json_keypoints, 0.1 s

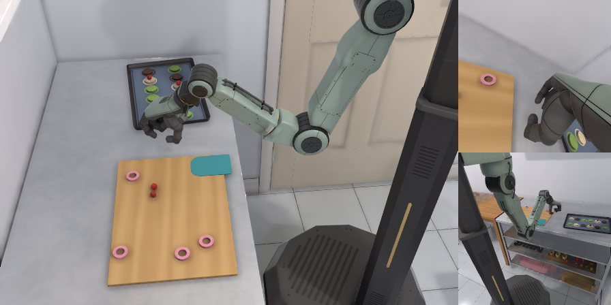R 579 225 848, 3 0 -100, 100 8 3, 16, tips 22 32 129, 23 81 131, 8 52 90, -14 48 80. Base. Camera -112 1126 1796, 35 -66 -67, -89 -46 0
{"arm": {"points": [575.3, 225.4, 967.8, 561.2, 223.4, 847.4, 596.7, 226.4, 848.4], "thumb": [22.1, 31.7, 128.7], "index": [23.1, 80.8, 130.7], "middle": [8.2, 52.1, 89.7], "ring": [-13.5, 48.5, 79.7]}, "base": [0.0, 0.0, 0.000]}

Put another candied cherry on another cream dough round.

{"arm": {"points": [554.4, 274.3, 967.8, 539.8, 272.8, 847.3, 575.2, 275.9, 848.3], "thumb": [22.2, 31.4, 128.7], "index": [23.1, 80.8, 130.6], "middle": [8.2, 52.2, 89.1], "ring": [-13.5, 48.5, 79.8]}}
